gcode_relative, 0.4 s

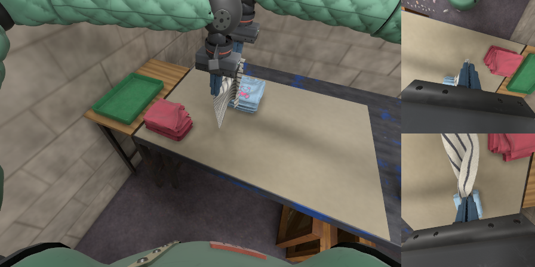R 770 -136 1174, 0 0 -100, 42 91 0, 2. L 578 -48 1174, 0 0 -100, 41 91 0, 2. Base. Head 0 52. Camera 141 -2 1521, 61 0 -79, 0 -100 0

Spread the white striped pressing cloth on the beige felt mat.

T1 G91 G1 X16.5 Y35.7 Z-14.8 A0.0 B0.0 C0.0 S4.5
T2 G91 G1 X13.2 Y37.7 Z-15.4 A0.0 B0.0 C0.0 S0.0
